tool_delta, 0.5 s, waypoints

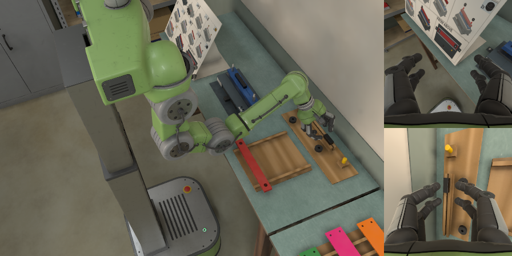R 394 1051 794, 50 86 -11, -82 43 -39, 27, tips 18 -22 146, 18 21 146, -18 21 146, -18 -22 146. L -127 1043 1159, 25 62 75, 95 0 -32, 101, tips 18 59 146, 18 -58 147, -18 -58 146, -18 59 147. Base. Camera 1999, -6 78 62, 100 8 0

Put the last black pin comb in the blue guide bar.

R517495513503502500499t500500500i500500500m500499500r500500500 L500500500500500500501t500500500i500500500r500500500
